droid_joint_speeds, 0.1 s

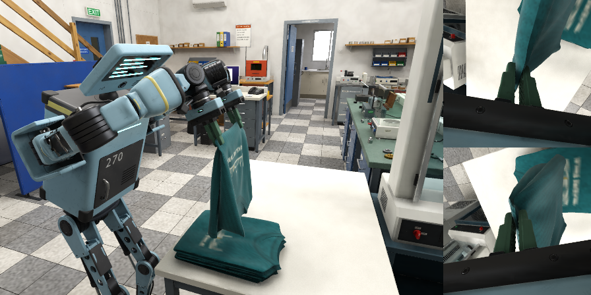R joints 129 24 -81 87 -94 97 -28, 561 -102 438, 42 0 -91, -91 -1 -42, 7. L joints 135 26 -90 89 91 -91 -27, 558 111 437, 43 0 -90, -90 -1 -43, 7. Torso joints 469. Base. Camera 861 -858 696, -34 88 -32, 93 35 -1

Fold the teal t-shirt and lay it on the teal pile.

[0.01, 0.00, 0.00, 0.02, 0.00, 0.01, 0.02, 1.00, 0.01, 0.01, 0.00, 0.02, 0.00, 0.00, 0.01, 1.00, 0.000, -0.018, -0.070, 0.00]
